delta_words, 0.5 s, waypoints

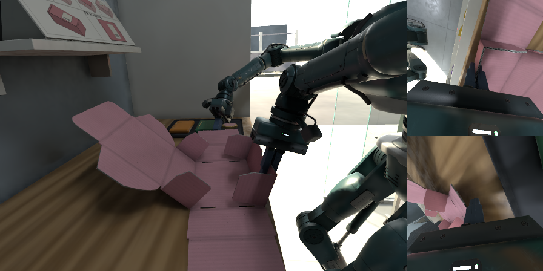R 28 270 802, -29 77 -57, 35 64 69, 0. L 125 257 466, -29 96 0, -96 -29 2, 3. Base. Camera 303, -2 32 95, 100 5 0

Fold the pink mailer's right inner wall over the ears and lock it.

R down 2 open 1 L right 21 up 23 tipleft 10 open 21
